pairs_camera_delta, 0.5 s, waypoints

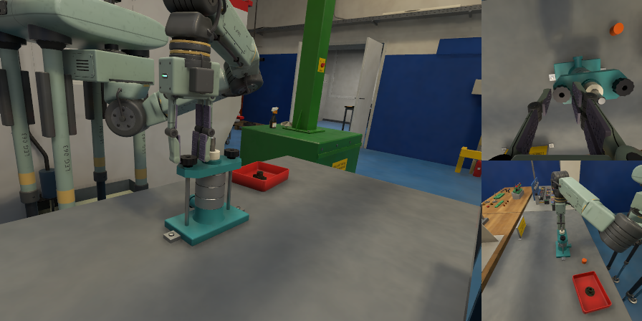R -91 -18 462, -7 96 27, 77 -12 63, 37. Base. Camera 273, 7 -96 -27

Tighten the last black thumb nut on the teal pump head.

position x=+1 y=+0 z=+0 rotation rx=+4.3 ry=-60.9 rz=-16.8 | base forward=+0 left=+0 turn_left=+0.0
